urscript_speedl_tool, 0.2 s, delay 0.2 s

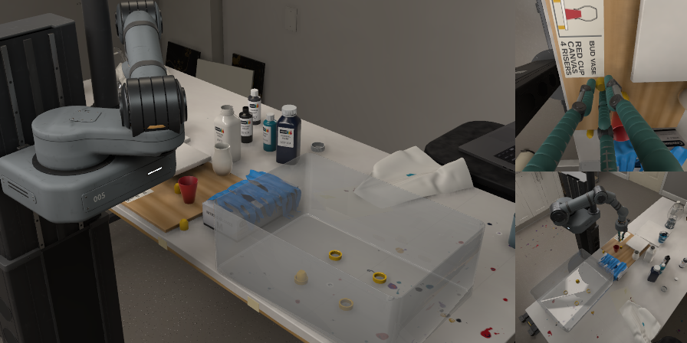R -283 845 1516, 1 100 2, 8 -2 100, 20. Base. Camera 904, 0 48 88, 100 0 0

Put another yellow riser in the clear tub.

speedl(in_tool([-0.172, -0.018, -0.152, -0.29, -0.17, -0.54]), a=5)
rq_move(232)
set_base([0.000, 0.000, 0.00])
